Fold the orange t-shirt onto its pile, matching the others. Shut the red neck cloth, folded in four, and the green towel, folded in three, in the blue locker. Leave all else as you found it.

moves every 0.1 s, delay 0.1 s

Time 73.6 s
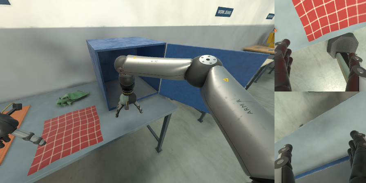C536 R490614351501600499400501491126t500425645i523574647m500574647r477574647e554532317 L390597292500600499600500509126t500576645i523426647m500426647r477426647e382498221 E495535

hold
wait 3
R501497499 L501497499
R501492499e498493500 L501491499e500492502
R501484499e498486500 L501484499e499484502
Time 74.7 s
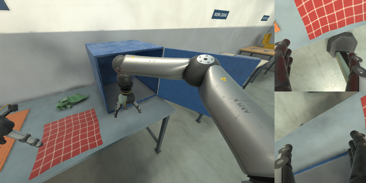C536 R490612351501600500400500490126t500425645i523574647m500574647r477574647e554531317 L390595292500600499600500509126t500576645i523426647m500426647r477426647e383498220 E495535

R501479499e498481500 L501479499e500480503
R501480499e498481500 L501480499e499481503
R501480499e498481500 L501479499e499480503
R501478498e498480500 L502478499e500479503
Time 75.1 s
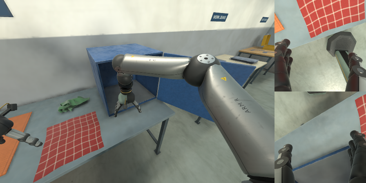C536 R490612351501600499400501490126t500425645i523574647m500574647r477574647e554530317 L390595292500600499600500509126t500576645i523426647m500426647r477426647e383497220 E495535

R501480498e498481500 L502480499e500480503
R501480499e498481500 L501480499e500480503
R501480499e498481500 L501479499e500480503
R501480499e498481500 L501479499e499480503
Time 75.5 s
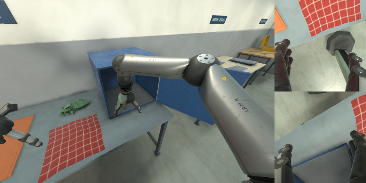C536 R490612351501600499400500490126t500425645i523574647m500574647r477574647e554530317 L390595292500600499600500509126t500576645i523426647m500426647r477426647e383497220 E495535

R501483499e499483501 L501483499e498481504
R502490499e499489501 L501490498e497487505
hold
hold
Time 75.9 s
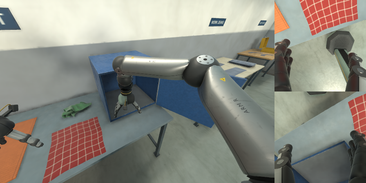C536 R490614351501600499400500490126t500425645i523574647m500574647r477574647e554532318 L390597292500600499600500509126t500576645i523426647m500426647r477426647e382499220 E495535

R501499499
hold
hold
B500501500
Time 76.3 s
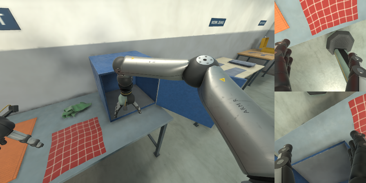C536 R490614351501600499400501490126t500425645i523574647m500574647r477574647e554532317 L390597292500600499600500509126t500576645i523426647m500426647r477426647e382499220 E495535

B500504501
B499509503
L500500499 B499515506
B498521507
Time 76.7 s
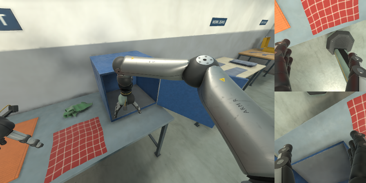C536 R489614351500600499400500490126t500425645i523574647m500574647r477574647e553532317 L390596292500600499600500509126t500576645i523426647m500426647r477426647e381499220 E495535

B498526509
B497530511
B497535513
B496540513
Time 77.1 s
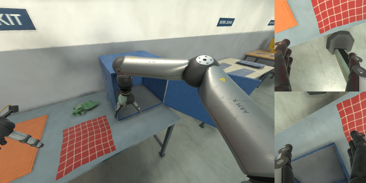C536 R489614351500600499400500490126t500425645i523574647m500574647r477574647e556532317 L390597292500600499600500509126t500576645i523426647m500426647r477426647e384499221 E495535

B496543515
B496548517
B496551518
L500499499 B495554518
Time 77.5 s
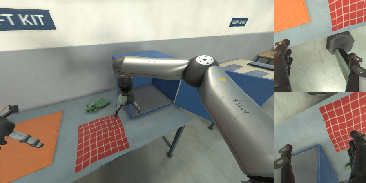C536 R489614351501600499400500490126t500425645i523574647m500574647r477574647e557532317 L390597292500600499600500509126t500576645i523426647m500426647r477426647e385499221 E495535

B494557520
B494560521
B494563522
B494564522
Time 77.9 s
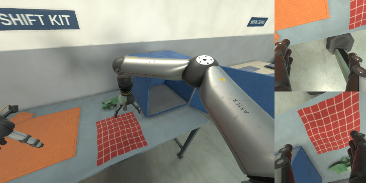C536 R489614351500600499400500490126t500425645i523574647m500574647r477574647e558532317 L390596292500600499600500509126t500576645i523426647m500426647r477426647e386499222 E495535

B494564523
B494564523
B493567523
B493565522
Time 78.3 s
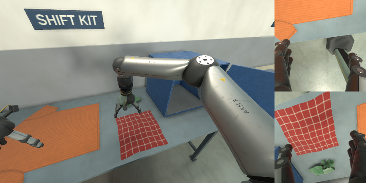C536 R490614350501600499400501490126t500425645i523574647m500574647r477574647e559532317 L390597292500600499600500509126t500576645i523426647m500426647r477426647e386498221 E495535

B493566523
B494564523
B494563522
B494561521
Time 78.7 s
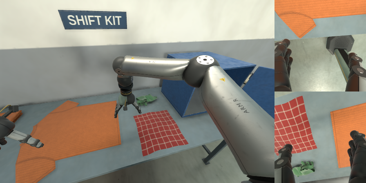C536 R490614351501600499400501490126t500425645i523574647m500574647r477574647e558532318 L390597292500600499600500509126t500576645i523426647m500426647r477426647e386499221 E495535

B494559520
B495557520
B495552518
B495551518
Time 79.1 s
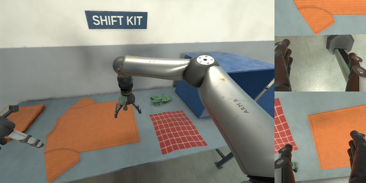C536 R490614351501600499400501490126t500425645i523574647m500574647r477574647e558532318 L390597292500600499600500509126t500576645i523426647m500426647r477426647e386498221 E495535

B496545516
B496542515
B497538513
B497534512
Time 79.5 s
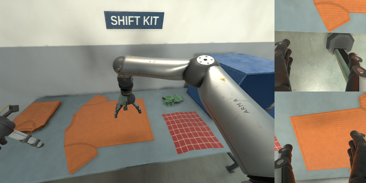C536 R490614351501600499400501490126t500425645i523574647m500574647r477574647e557532318 L391597292500600499600500509126t500576645i523426647m500426647r477426647e385498221 E495535

B497529511
B498524508
B499518506
B499514505
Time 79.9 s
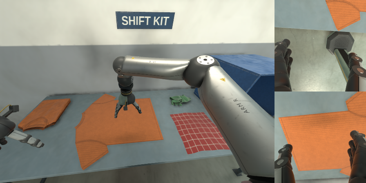C536 R490614351501600499400501490126t500425645i523574647m500574647r477574647e555532318 L391597292500600499600500509126t500576645i523426647m500426647r477426647e383498221 E495535

B499508503
hold
hold
hold
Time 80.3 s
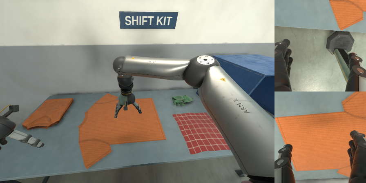C536 R490614351501600499400500490126t500425645i523574647m500574647r477574647e554532317 L390596292500600499600500509126t500576645i523426647m500426647r477426647e383498220 E495535

E510506
E532519
E556533
E566538
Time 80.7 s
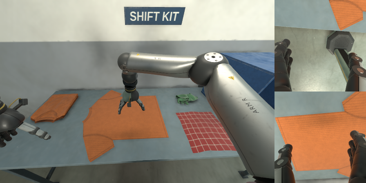C541 R508612352501600499400501505126t500425645i523574647m500574647r477574647e567530310 L401595308500600499600500495126t500576645i523426647m500426647r477426647e383496239 E503540

E554531
hold
hold
hold
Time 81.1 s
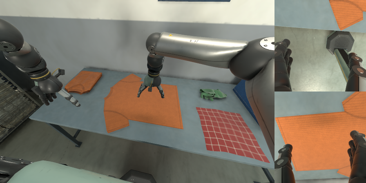C545 R526610351500600499402500519126t500425645i523574647m500574647r477574647e578528301 L414593323500600499598500480126t500576645i523426647m500426647r477426647e386494257 E512545

hold
hold
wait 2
R504501498500498500500t500503500i500496500m500496500r500496500
R507504497500495500500t500507500i500493500m500493500r500493500e504497498
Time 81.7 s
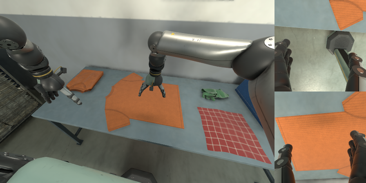C546 R527610351500600499402501519126t500425645i523574647m500574647r477574647e579528300 L414593324500600499598500480126t500576645i523426647m500426647r477426647e386494257 E512545

R511507495500491500500t500510500i500490500m500490500r500490500e507493496
R515508494500489500500t500511500i500490500m500490500r500490500e510490494
R518510494500487500500t500509500i500490500m500490500r500490500e511491494
R519512493500485500500t500507499i500490499m500490499r500490499e512493494
